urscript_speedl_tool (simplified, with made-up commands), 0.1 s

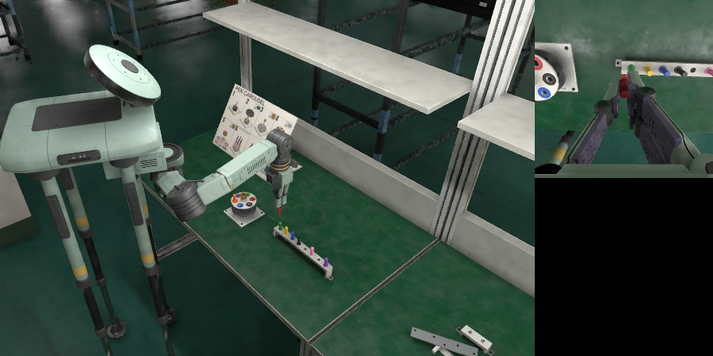R 42 1046 1264, 0 100 -1, 67 -1 -74, 8. Base. Camera 2013, 0 60 80, 100 0 0

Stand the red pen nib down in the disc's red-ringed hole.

speedl(in_tool([0.014, -0.237, 0.020, -0.04, 0.05, -0.07]), a=5)
rq_move(243)
set_base([0.000, 0.000, 0.00])
